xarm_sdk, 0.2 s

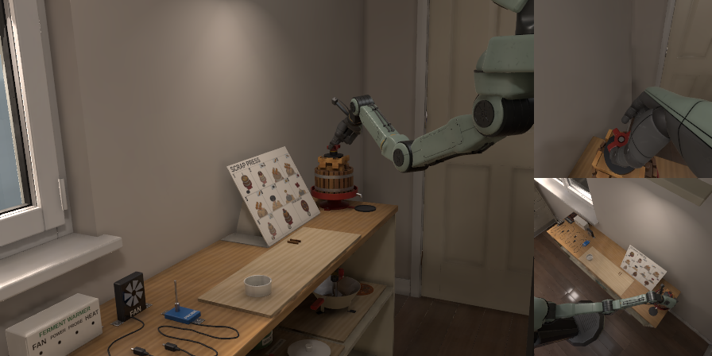R 911 -297 1060, 57 22 -79, 37 -93 0, 34, tips 17 19 149, 19 92 150, 7 52 89, -13 48 80. Camera -533 1279 1408, 75 -63 -22, -65 -76 -4
arm.set_servo_cartesian([911.0, -297.0, 1060.0, 179.8, -38.0, 21.6])
arm.set_gripper_position(254)
arm.move_thumb(16.7, 18.5, 148.7)
arm.move_index(19.5, 91.8, 150.1)
arm.move_middle(7.5, 52.4, 89.1)
arm.move_ring(-13.5, 48.5, 79.8)

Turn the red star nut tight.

arm.set_servo_cartesian([919.1, -297.1, 1058.9, 179.7, -38.1, 21.3])
arm.set_gripper_position(151)
arm.move_thumb(23.7, 22.5, 148.7)
arm.move_index(19.3, 91.2, 150.0)
arm.move_middle(7.4, 52.6, 89.5)
arm.move_ring(-13.5, 48.5, 79.9)
